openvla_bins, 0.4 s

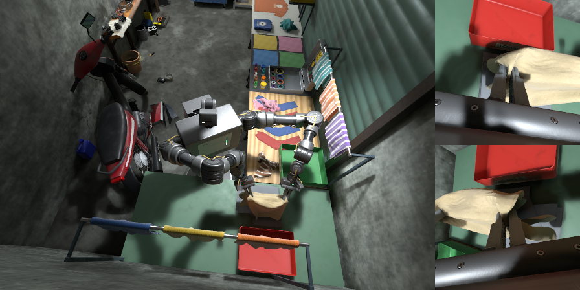R 198 300 1234, 42 82 38, -91 35 24, 8. L 404 317 1228, -23 92 31, -97 -24 -2, 7. Base. Camera 2278, 2 -48 -88

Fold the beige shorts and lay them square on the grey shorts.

127 139 76 104 124 136 10 126 139 76 115 125 130 18 128 128 128
